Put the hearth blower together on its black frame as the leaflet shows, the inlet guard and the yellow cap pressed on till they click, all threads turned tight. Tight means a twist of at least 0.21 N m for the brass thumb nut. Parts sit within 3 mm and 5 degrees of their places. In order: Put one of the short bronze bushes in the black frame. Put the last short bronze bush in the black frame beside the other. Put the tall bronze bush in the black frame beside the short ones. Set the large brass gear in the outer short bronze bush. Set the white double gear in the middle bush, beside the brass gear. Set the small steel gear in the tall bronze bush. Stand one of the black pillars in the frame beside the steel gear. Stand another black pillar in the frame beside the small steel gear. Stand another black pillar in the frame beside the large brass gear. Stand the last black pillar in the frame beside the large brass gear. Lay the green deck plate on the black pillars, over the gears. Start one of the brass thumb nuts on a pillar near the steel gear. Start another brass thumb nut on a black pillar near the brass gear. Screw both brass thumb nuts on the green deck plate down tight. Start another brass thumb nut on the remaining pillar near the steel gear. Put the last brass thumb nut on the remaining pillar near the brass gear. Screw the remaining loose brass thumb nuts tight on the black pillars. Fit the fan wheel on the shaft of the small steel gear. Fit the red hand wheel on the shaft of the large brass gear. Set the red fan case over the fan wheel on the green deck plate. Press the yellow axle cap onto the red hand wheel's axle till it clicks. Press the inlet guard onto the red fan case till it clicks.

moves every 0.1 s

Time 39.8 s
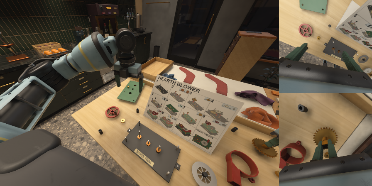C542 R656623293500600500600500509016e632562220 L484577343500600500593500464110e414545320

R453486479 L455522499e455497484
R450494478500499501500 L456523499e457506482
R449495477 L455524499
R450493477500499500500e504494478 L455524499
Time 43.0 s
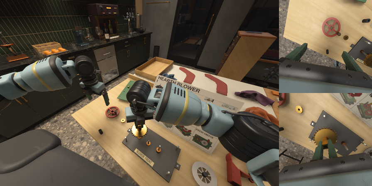C542 R499609309500600500599500516016e568560276 L441599342500600500593500464110e377550299

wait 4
L500500499
hold
hold
hold
R500503500500501500500
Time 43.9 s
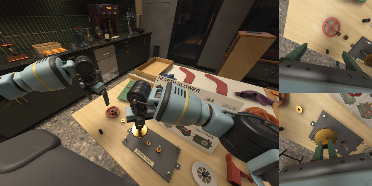C542 R499609309500600500599500516016e568560276 L441600342500600500593500464110e377550299

R500507500499501500500
R500509500
R500510500
R500517500
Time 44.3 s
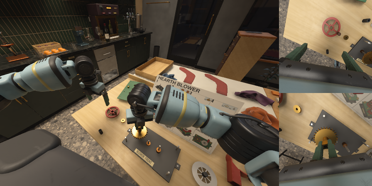C542 R499613309500600499599500516016e568563275 L441600342500600500593500464110e377550299

R500524500
R500527499
R500526500
R500519500
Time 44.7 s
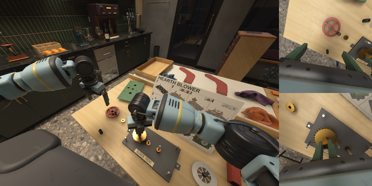C542 R499624309500600499599500516016e568568274 L441600342500600500593500464110e377550299

R500510500
R500503500
hold
hold
